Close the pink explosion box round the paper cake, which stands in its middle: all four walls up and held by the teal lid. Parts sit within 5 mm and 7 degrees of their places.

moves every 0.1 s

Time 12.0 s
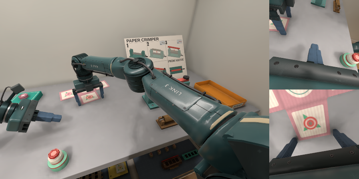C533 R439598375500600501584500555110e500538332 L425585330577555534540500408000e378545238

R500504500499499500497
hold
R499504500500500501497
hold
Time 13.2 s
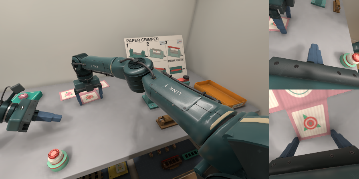C533 R439598376500600501584499555097e500538332 L425585331577555534540500408000e378545238

R499504499499500500497
hold
R499503499500500500497
R499501499
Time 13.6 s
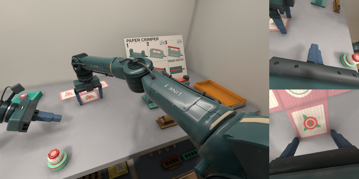C533 R439598376500600501584500555097e500538331 L425585331577555534540500408000e378545238

R500499498500500500497
R503499489
R508499479500501501500
R514499469499502501500
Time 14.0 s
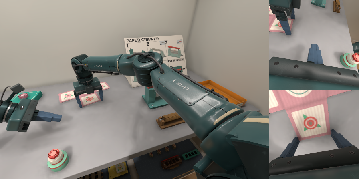C533 R442598369499600501584500554097e507535335 L425585330577555534540500408000e378545238

R518499461499503500500e536480513
R520500456499504500500
R521500453499504500500
R522500452499504500500
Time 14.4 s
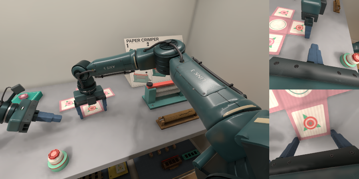C534 R451598350499600501587500549097e522528340 L425586330577555534540500408000e378546238

R522500451499504500500
R522500451499503499500
R522500452499503499500
R521500452499504500500e511488498 L508501503
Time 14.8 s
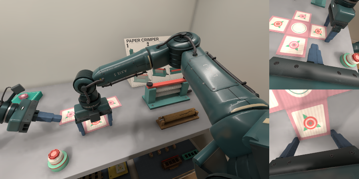C533 R460598329499600501589500545097e531523341 L426586331577555534540500408000e378546238

R521500452499504500500 L518503507
R518502459499503499500 L524504510
R514505470499502499500 L526504511
R508505481 L525504511
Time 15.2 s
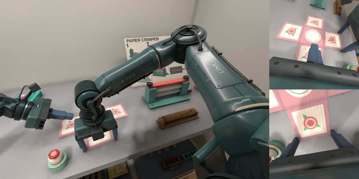C533 R467598315499600502591500542097e533519340 L435587335577555533540500408000e381546243

R505506489 L525503510501500499500e508499512
L518502507
R501505498
hold
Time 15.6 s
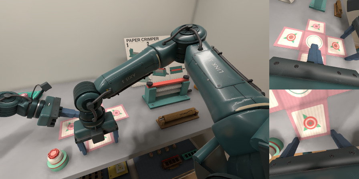C533 R468598313500600501591499542097e532518340 L442587338577554534540500408000e383546247

hold
R501505499499501501500 L504507500500499500500
L509514500499498500500
L509518500
